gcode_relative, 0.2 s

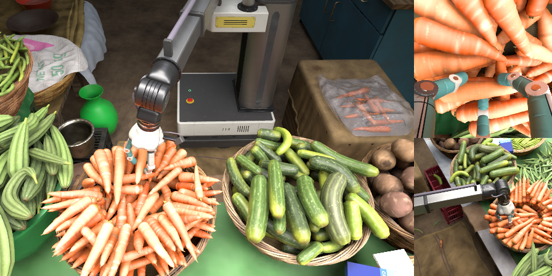R 353 900 274, 22 4 -98, 58 80 16, 44, tips 0 -34 148, 27 17 147, -20 12 150. Camera 217 1471 991, -6 -67 -74, -100 6 3

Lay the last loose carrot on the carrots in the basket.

G91 G1 X0.0 Y0.0 Z0.0 A0.0 B0.0 C0.0 S45.0
M100 (thumb) 0.0 -2.9 0.6
M100 (index) 0.1 1.5 0.0
M100 (middle) -2.7 1.1 0.5
